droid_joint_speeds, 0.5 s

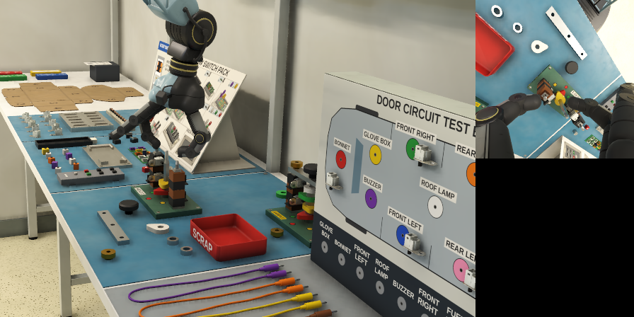R joints 25 26 30 111 -7 53 -118, 625 28 148, -12 12 -99, -57 80 17, 44, tips 0 -35 158, 30 119 162, 0 32 160, -30 125 157. Torso joints 450. Base. Camera -37 -1268 564, 52 80 -28, 84 -54 4

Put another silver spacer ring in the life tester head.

[0.08, -0.21, -0.44, 0.39, 0.26, -0.50, 1.13, 0.71, 0.000, 0.000, 0.000, 0.000, 0.002, -0.002, 0.000, 0.000, 0.000, 0.000, 0.000, 0.000, 0.000, 0.000, 0.000, 0.000]
